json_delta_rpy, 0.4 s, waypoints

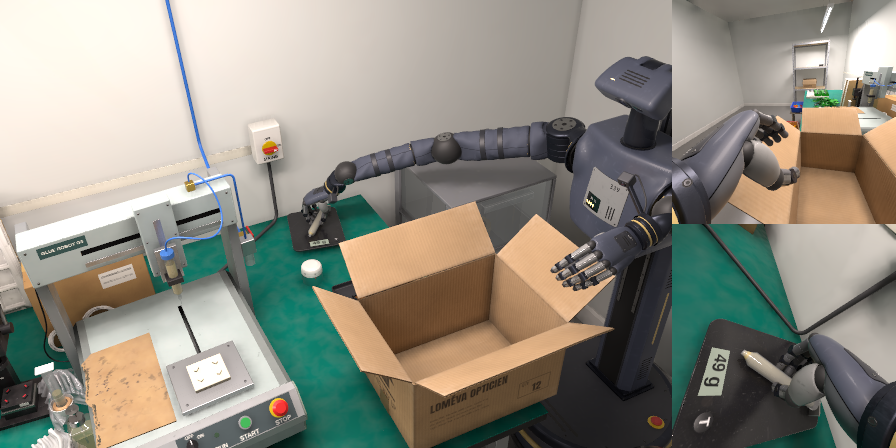R 700 -611 791, 1 -9 -100, 80 -60 6, 17, tips 15 28 124, 22 61 126, 4 60 125, -12 58 122, -28 57 109. L 477 266 1149, 58 -41 -71, -80 -44 -40, 50, tips 15 -15 124, 21 -79 125, 4 -79 125, -12 -80 122, -27 -82 109. Camera 1188 975 1939, -27 -77 -58, -92 38 -7

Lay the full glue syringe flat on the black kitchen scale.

{"right": {"position": {"x": 0.5, "y": 0.0, "z": -1.4}, "grip": 0.03, "thumb": {"thumb_x": 0.7, "thumb_y": 17.2, "thumb_z": -5.1}, "index": {"index_x": -0.9, "index_y": -11.6, "index_z": -3.9}, "middle": {"middle_x": 0.3, "middle_y": -4.6, "middle_z": -2.0}, "ring": {"ring_x": 0.2, "ring_y": -2.1, "ring_z": -0.6}, "little": {"little_x": 0.2, "little_y": 0.7, "little_z": 0.0}}, "left": {"position": {"x": -0.2, "y": 0.1, "z": 0.0}, "thumb": {"thumb_x": -0.1, "thumb_y": 0.5, "thumb_z": 0.1}, "index": {"index_x": 0.0, "index_y": 0.6, "index_z": -0.4}, "middle": {"middle_x": 0.0, "middle_y": 0.2, "middle_z": -0.3}, "ring": {"ring_x": 0.0, "ring_y": 0.2, "ring_z": 0.0}}}
